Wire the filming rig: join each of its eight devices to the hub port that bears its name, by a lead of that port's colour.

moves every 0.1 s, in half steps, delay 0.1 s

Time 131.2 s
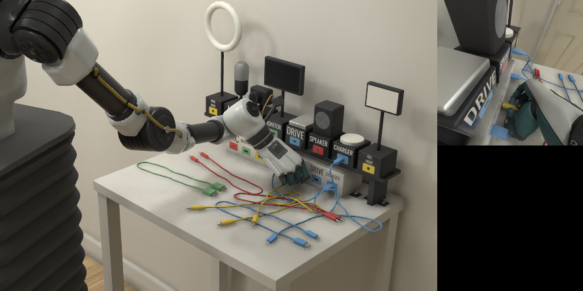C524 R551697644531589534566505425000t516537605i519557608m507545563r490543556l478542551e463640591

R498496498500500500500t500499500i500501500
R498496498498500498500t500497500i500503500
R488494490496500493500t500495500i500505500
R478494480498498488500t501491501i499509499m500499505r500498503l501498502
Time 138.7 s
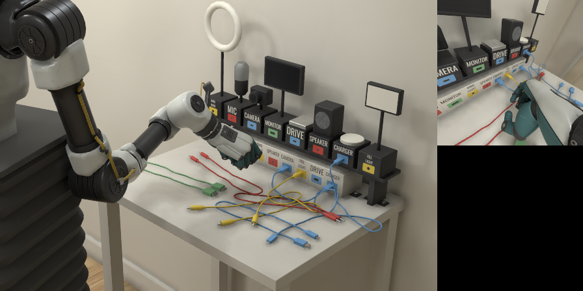C524 R516685645513589543596500472010t517529606i518565608m506543574r490540566l479539559e442657565

B485468515
B483464517
B482461518
B481459519
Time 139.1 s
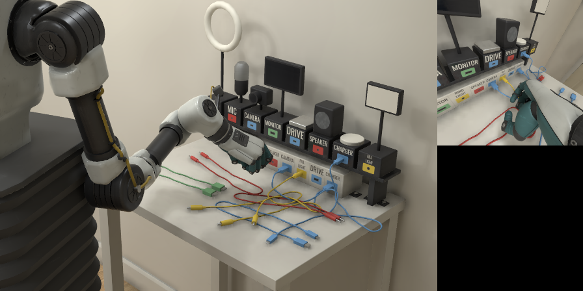C524 R523685639511589544597500476010t517529606i518565608m506543574r490540566l479539559e451657556

B481459519
B482459519
B482460519
B483462517
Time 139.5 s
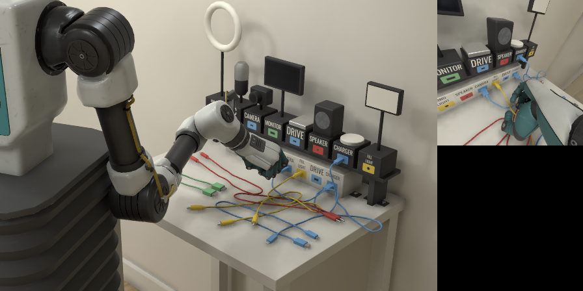C524 R531685632509589545598500481010t517529606i518565608m506543574r490540566l479539559e465657546

B484466516
B486470514
B488475512
B491481509
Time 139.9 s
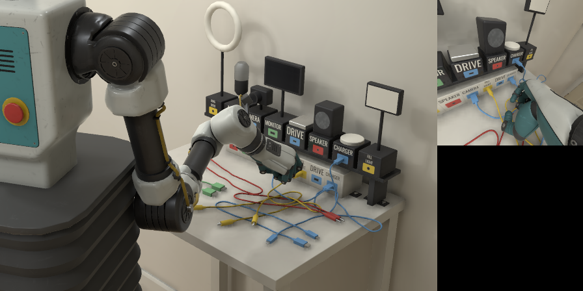C524 R539685627506589545599500486010t517529606i518565608m506543574r490540566l479539559e476657537

B494487506
B497493503
hold
hold
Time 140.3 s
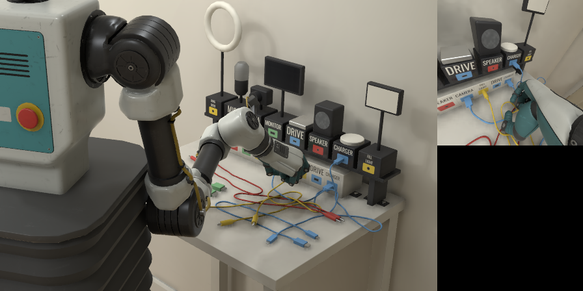C524 R542685625505589545599500488010t517529606i518565608m506543574r490540566l479539559e481657534

hold
hold
hold
R507498493500494500500
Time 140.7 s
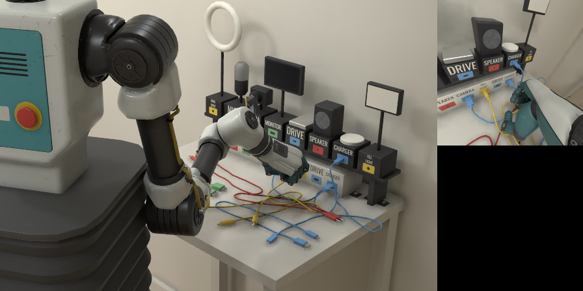C524 R542685625506589545599500488010t517529606i518565608m506543574r490540566l479539559e481657534

R512496487500486500500
R517496482498480500500
R522496479498476500500
R528496476500470500500
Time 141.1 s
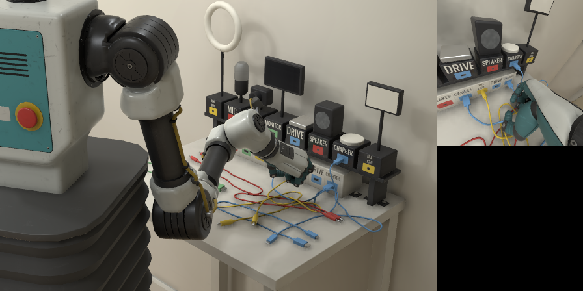C524 R545685623501589545600500497010t517529606i518565608m506543574r490540566l479539559e486657529

R531498471498468498500
R530498469498466498500
R531496471498466500500
R533496471498466500500
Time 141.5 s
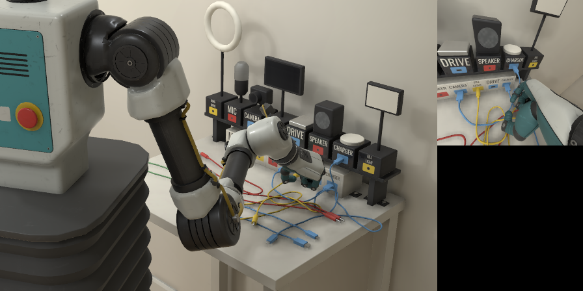C524 R551686617492590543598500520010t517529606i518565608m506543574r490540566l479539559e499655518

R533496471498466498500
R533498471500466498500
R533500471500466500500
R536508468498468500500
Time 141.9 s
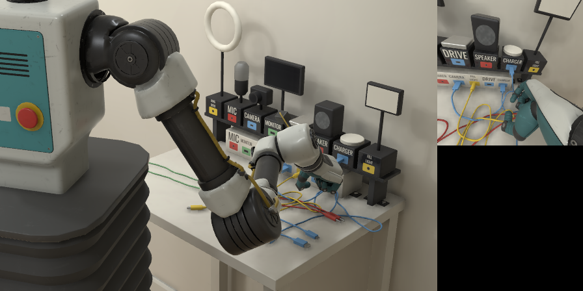C524 R558686611482591538590500544010t517529606i518565608m506543574r490540566l479539559e515646505

R538516466498468498500
R540522465498470498500
R538522468500474500500
R531518473500480500500
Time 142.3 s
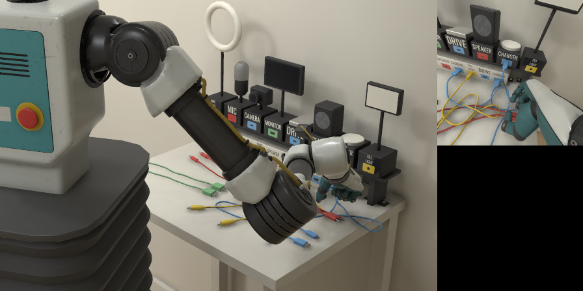C524 R566689603474591531577500564010t517529606i518565608m506543574r490540566l479539559e527634498

R524514479500484498500
R512508487
hold
hold
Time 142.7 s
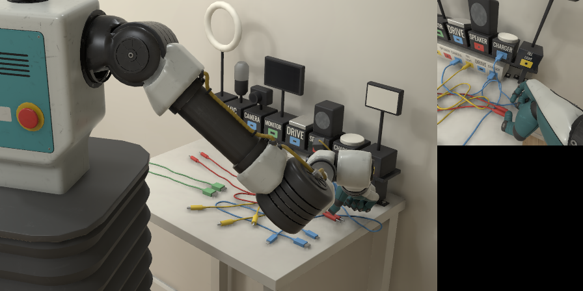C524 R571693599471591528569499573010t517529606i518565608m506543574r490540566l479539559e531629498

hold
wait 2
R498498502
hold
hold
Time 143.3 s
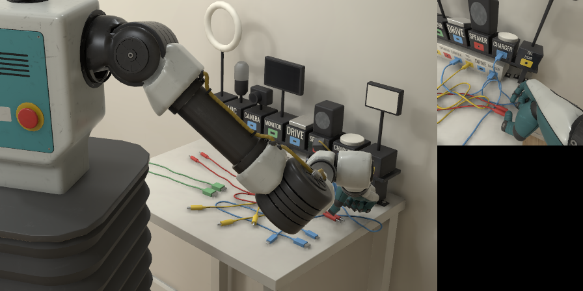C524 R571693599471591528569500573010t517529606i518565608m506543574r490540566l479539560e531630498

hold
R501506484495500495500
R504516469490500492500
R503522465490500490500
R502522469492500491500
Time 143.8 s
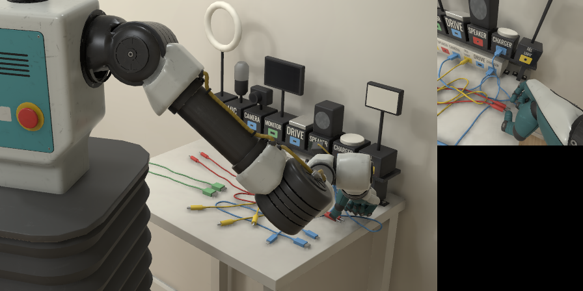C524 R572695595473593525569500572010t517529606i518565608m506543574r490540566l479539560e531629496

R500524482495500495500
R497520496
R491512506
R488504511
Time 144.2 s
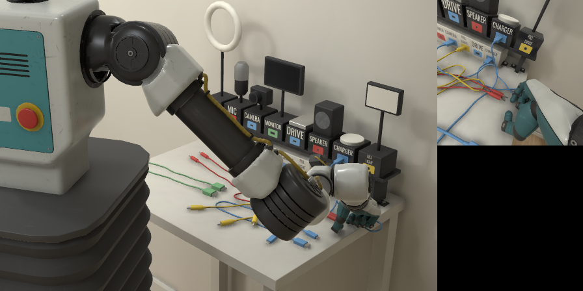C524 R573701591477595521569500573010t517529606i518565608m506543574r490540566l479539560e528631495

R484498513
R484498511
R485498505500504500500
R485498499500508500500
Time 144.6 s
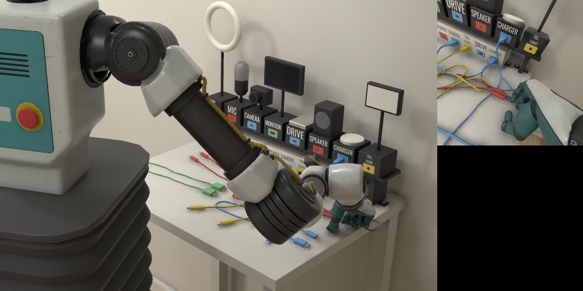C524 R570701593477595521569500573010t517529606i518565608m506543574r490540566l479539560e526634496

R487498495500508500500
R487498495500508500500
R487498497500510500500
R488498500500512500500
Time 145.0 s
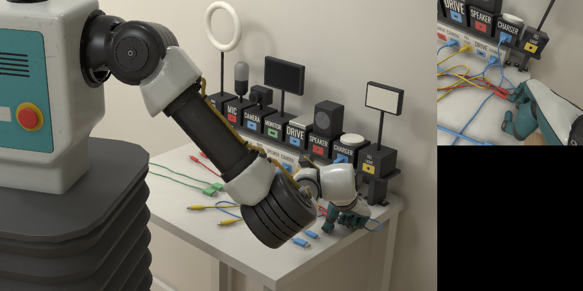C524 R568701592479595523573500568010t517529606i518565608m506543574r490540566l479539559e525635495

R488498500500512500500i499499500
R488498500498512498500
R488498500498512498500
R488498502500510500500
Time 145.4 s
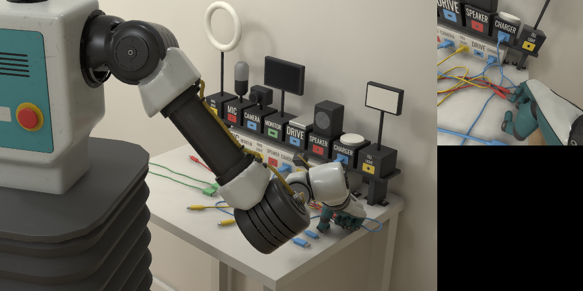C524 R566701592481595524579500562010t517529606i517565608m506543574r490540566l479539560e522637494

R490498502500510500500
R490498500500512500500
R488498500500512500500
R488498500500512500500
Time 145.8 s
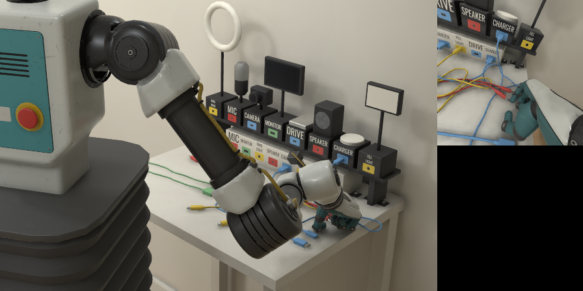C524 R564701592483595526584500555010t517529606i517564608m506543574r490540566l479539560e519639494

R488498502500512500500
R491498504500510500500
R493498504500510500500i500500499
R493500504500510500500
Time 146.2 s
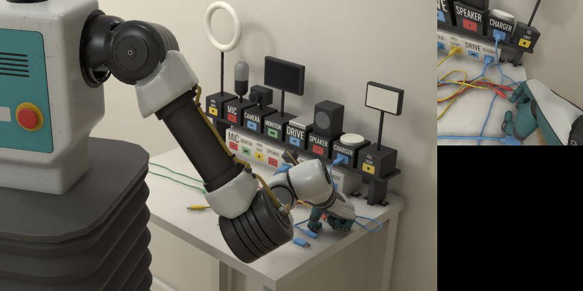C524 R562701592485595527588500548010t517529606i517564608m506543574r490540566l479539559e516642494

R491500504500510500500
R491498504500510500500
R491498504500510500500i500500501
R493498504500510500500t500499501
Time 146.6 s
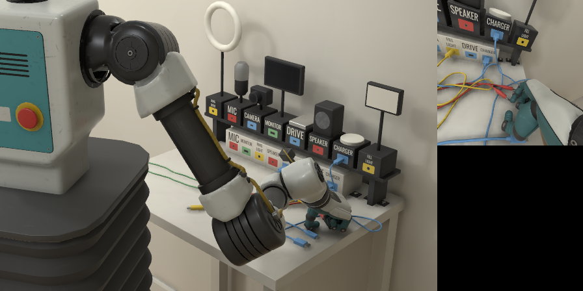C524 R561701593487595528591500541009t517530606i518565607m506543574r490540566l479539560e513644495

R491500506500510500500
R491500506500510500500
R491500504500508500500
R493500504498508500500
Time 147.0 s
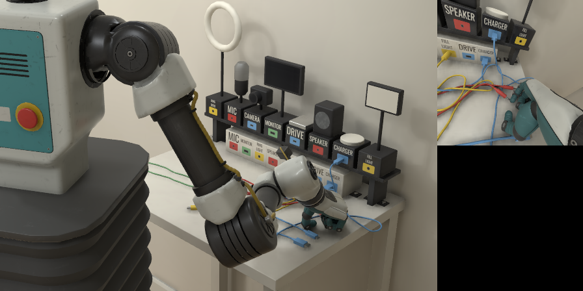C524 R559701594489595529594500534010t517530606i518565608m506543574r490540566l479539560e510646497

R495500503498506500500
hold
hold
hold
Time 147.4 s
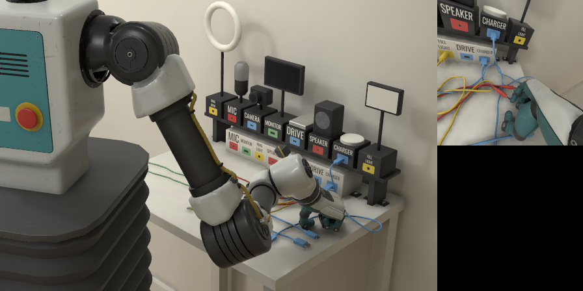C524 R559701594490595529595500530010t517529606i518565608m506543574r490540566l479539560e508648498

hold
R499490494500498500500
R501480487502496500500
R506474489504488499500
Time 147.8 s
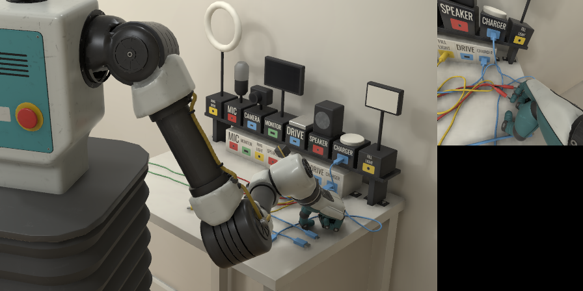C524 R559701594490595529595501530010t517529607i518565608m506543574r490540566l479539560e509647497

R507474494504482501500
R513476501504478501500
R517480511505476503500
R525486521505472503500
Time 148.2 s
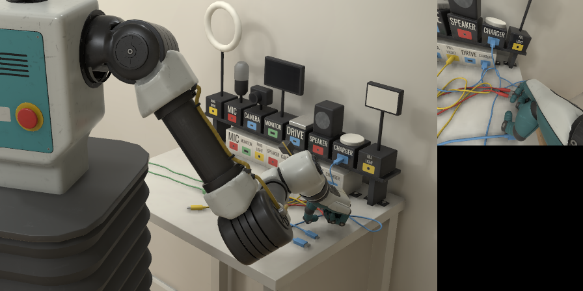C524 R560696592486594531591500541010t517529607i518565608m506543574r490540566l479539560e517640491

R530490528507470503500
R532492528507472503500
R530492525505476503500
R525492521505480503500
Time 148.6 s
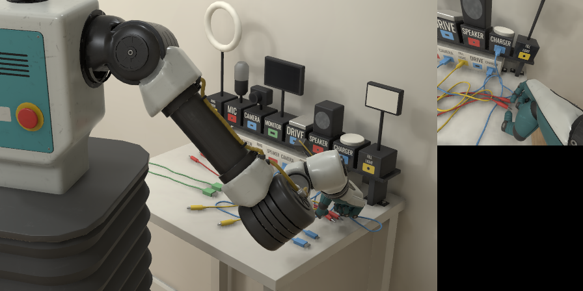C524 R566694597478592531581500559010t517529607i518565608m506543574r490540566l479539560e525634494

R518492517504484501500
R508494509
R501496504500496500500
hold
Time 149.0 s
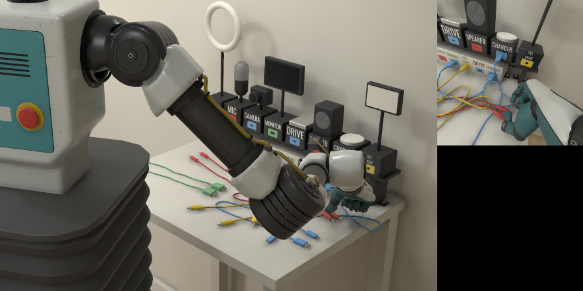C524 R570693600473591530573499568010t517529607i518565608m506543574r490540566l479539560e528633499

hold
R496500493498508498500
R495504485495514497500
R492506481495516495500
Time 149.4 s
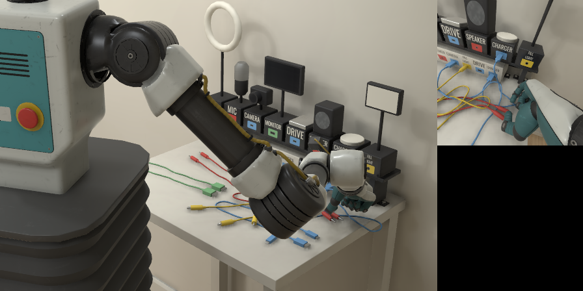C524 R570694600473592530574500567010t517529607i518565608m506543574r490540566l479539560e528633498

R492506479493518493500
R494506479493520495500
R494506481493518495500
R493510485493516495500
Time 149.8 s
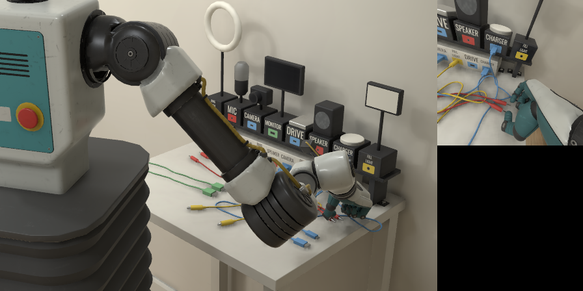C524 R570696595481594529582500557010t517529607i518565608m506543574r490540566l479539560e525635495

R494514489495516497500
R493516497498512498500
R493514504498506500500
R490508510
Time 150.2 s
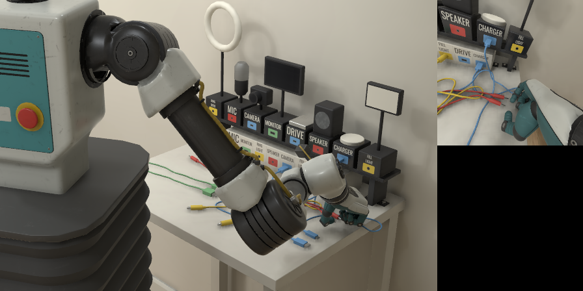C524 R569699593486595527588500547010t517529607i518565608m506543574r490540566l479539560e521639495

R487502515500502500500
R485498517
R488496519
R488496519
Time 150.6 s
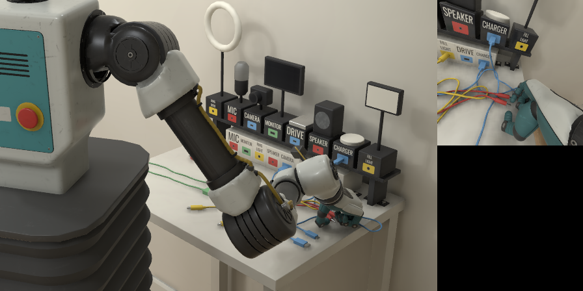C524 R567700596486595527589500546010t517529607i518565608m506543574r490540566l479539560e517642498

R487498517
R486498513
R486500509500502500500
R487500505500504498500
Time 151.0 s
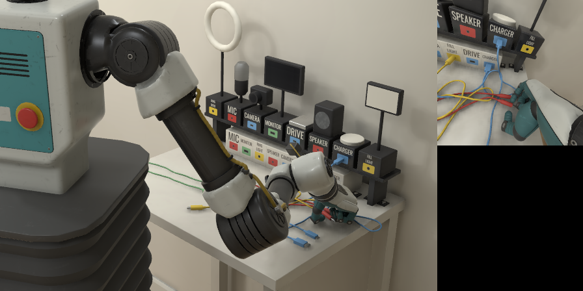C524 R564700599486595527589500546010t517529607i518565608m506543574r490540566l479539560e515645501

R490502500500506500500
R491502496500506500500i500500499
R491502496500506500500
R491502498500506500500
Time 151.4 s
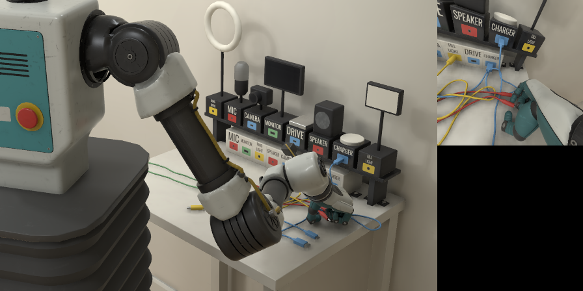C524 R562701599487595528591500542010t517529607i518565608m506543574r490540566l479539560e512646502

R491500498500506500500
R491502498500506500500
R491502498500506500500i500500501
hold
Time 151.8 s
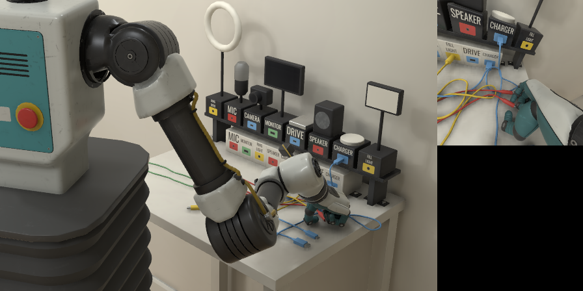C524 R561701598488595529592500538009t517530606i518565607m506543574r490540566l479539560e510647501

hold
hold
Rt500504500i500495500
hold
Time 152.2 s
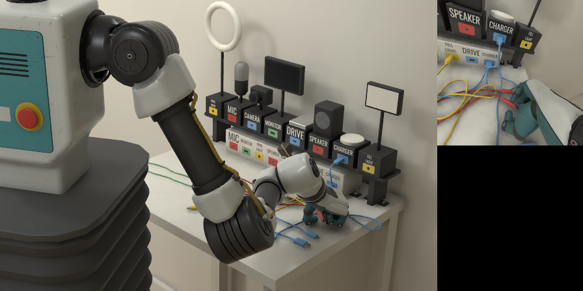C524 R561701598489595529593500537009t518530606i518565608m506543574r490540566l479539560e510648501

hold
Ri501495500
Rt500502500i501495500
Rt500498500
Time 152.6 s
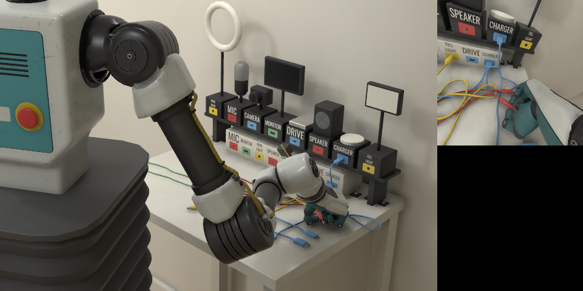C524 R561701598489595529593500537002t518534606i518559608m506543574r490540566l479539560e510648501

Rt500496500
Rt500503499i500496498m500500499r500500499l500500499
Rt501509496i501492495m500500497r500500497l500500497
Rt501515494i502489493
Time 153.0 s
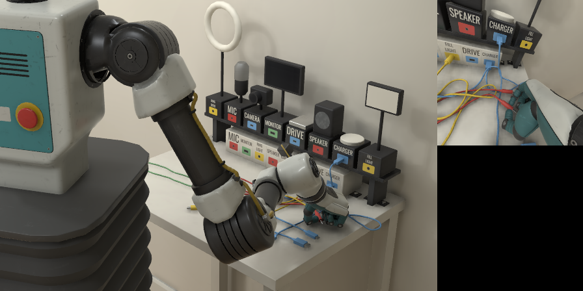C524 R561701598489595529593500537001t518533605i519556607m507543573r490540566l479540559e510648501

R498494500t501512494m500500497r500500497
R498482500t500508497i501492496m500500497r500500497l501500498
R498478500500494498500t501503499i500495498m500500497l501501498
R500480498498486498500i500495498m500500497r500500497l501501498
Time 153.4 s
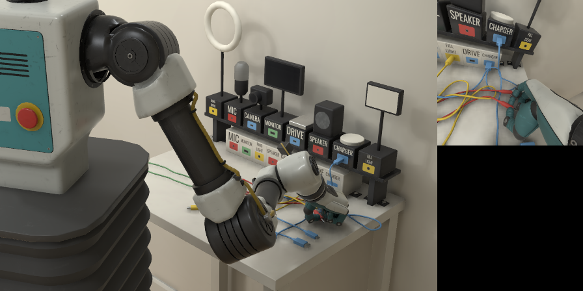C524 R560700598489595529593500537000t517536605i519555607m507543569r490540562l479540556e510647501

R499486496498482500500m500500497r500500497l500500498
R497488495500482500500t501506498i501494497m500500497l500500498
R497488495500480500500m500500497r500501497l500500498
R499490496498476498500
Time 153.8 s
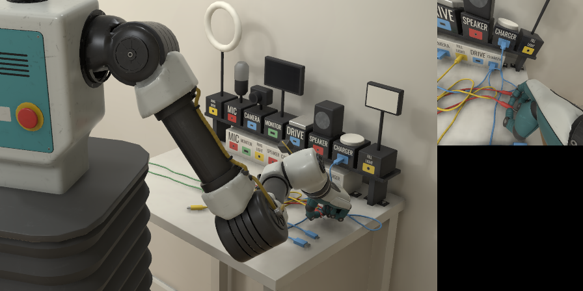C524 R560698597486595526587500549000t518536606i520555607m507543566r491540559l479540553e515644498

R499492496498472498500m500501498l500501498
R497494496498468498500
R499496496500466500500r499501499
R499496496500464500500
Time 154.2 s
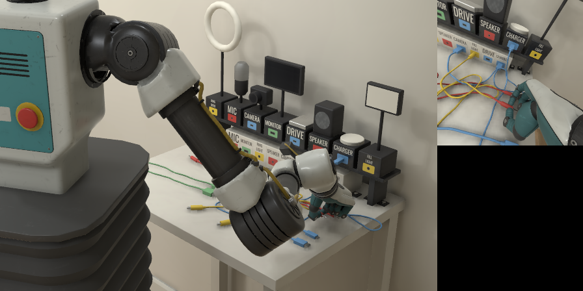C524 R560697596481596521575500566000t518536606i520555608m507544563r491541557l479541551e521639495

R499498496498462498500t501506497i500493496m500501499r499501499l500501500
R499496496498462498500i500494497r500502499
R499496496500462498500
R499496496500462498500i501493496
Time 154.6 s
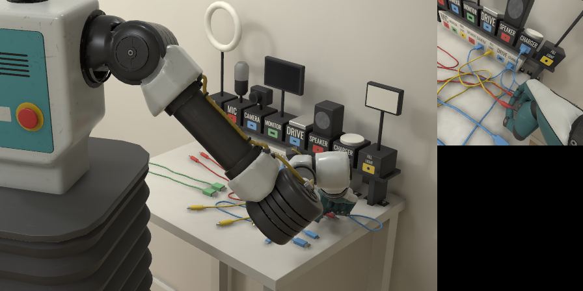C524 R560697594477596514554500584000t518536606i519555608m507545563r490543556l478542551e527632494

R497498496500462498500i501494497
R497496496499462496500i501493496
R497496496499460496500i501494497
R497496496498460498500
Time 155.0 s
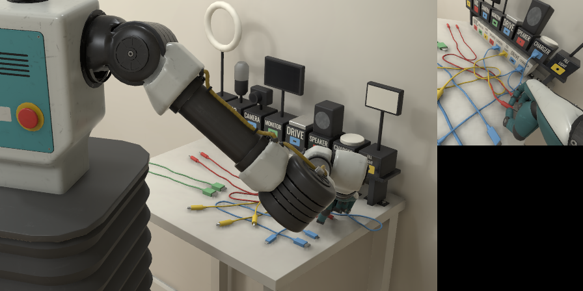C524 R560697593476597508529500596000t518536606i519555608m507545563r490543556l478542551e532628496

R497496496498462498500
R497496496500462498500
R497498496502462498500
R497498496500462498500
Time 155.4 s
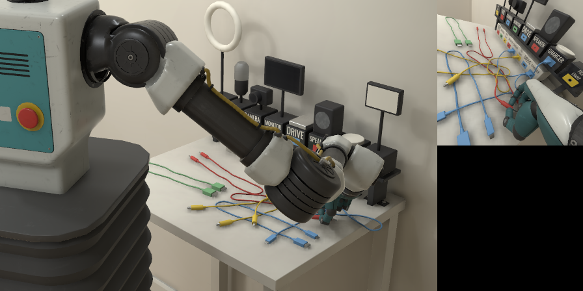C524 R560697592476597500501500600000t518536606i519555608m507545563r490543556l478542551e535626501

R497498495499462496500
R499496494499462496500
R497496496500464498500
R497496496502468500500
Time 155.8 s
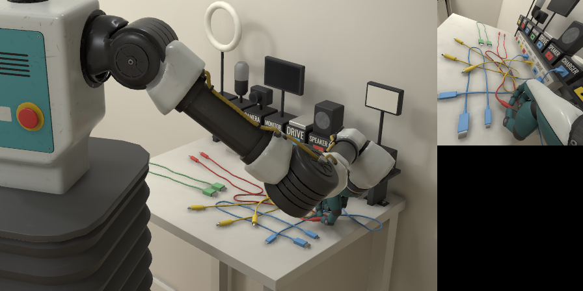C524 R560697591479598494473500596000t518536606i519555608m507545563r490543556l478542551e535628507

R497502496502474498500
R497510496500484498500
R498516498498492498500
R498518500500496500500
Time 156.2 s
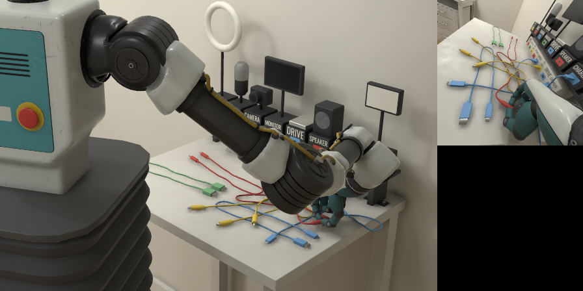C524 R560699590481598491458500591000t518536606i519555608m507545563r490543556l478542551e534630513

R496514501500498500500
hold
R498498498
Rt500505498i501493496
